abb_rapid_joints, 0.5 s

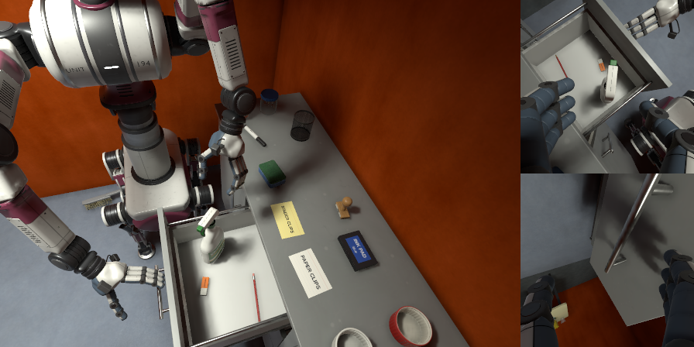R joints 95 4 14 74 116 -27 140, 648 -62 124, 47 56 -68, -32 83 47, 126, tips 0 -75 145, 23 74 147, 0 74 147, -23 74 147. L joints 154 -2 -12 132 98 -31 -53, 485 216 387, 37 -33 -86, -67 -74 0, 78, tips 0 49 144, 23 -47 146, 0 -47 146, -23 -47 146. Torso joints 200. Camera 973 129 1026, -58 25 -77, 31 95 8
T_ROB_R: MoveAbsJ [95.5,3.8,13.8,73.8,115.5,-27.4,139.9], vmax, fine, tool0;
T_ROB_R: g_MoveTo 126.1;
T_ROB_R: Set_thumb [0.0,-75.3,145.1];
T_ROB_R: Set_index [23.0,73.7,146.7];
T_ROB_R: Set_middle [0.0,73.7,146.7];
T_ROB_R: Set_ring [-23.0,73.7,146.7];
T_ROB_L: MoveAbsJ [154.1,-2.0,-11.7,132.1,98.3,-30.6,-53.3], vmax, fine, tool0;
T_ROB_L: g_MoveTo 78.1;
T_ROB_L: Set_thumb [0.0,48.8,144.4];
T_ROB_L: Set_index [23.0,-46.8,146.5];
T_ROB_L: Set_middle [0.0,-47.0,146.4];
T_ROB_L: Set_ring [-23.0,-47.0,146.4];
Set_torso [199.7];

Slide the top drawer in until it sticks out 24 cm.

T_ROB_R: MoveAbsJ [95.1,-1.8,14.5,72.2,122.8,-25.6,137.2], vmax, fine, tool0;
T_ROB_R: Set_index [23.0,73.6,146.8];
T_ROB_R: Set_middle [0.0,73.6,146.8];
T_ROB_R: Set_ring [-23.0,73.6,146.8];
T_ROB_L: MoveAbsJ [154.3,-2.0,-11.8,132.1,98.2,-30.6,-53.2], vmax, fine, tool0;
T_ROB_L: g_MoveTo 78.6;
T_ROB_L: Set_thumb [0.0,49.2,144.4];
T_ROB_L: Set_index [23.0,-47.2,146.5];
T_ROB_L: Set_middle [0.0,-47.4,146.4];
T_ROB_L: Set_ring [-23.0,-47.4,146.4];
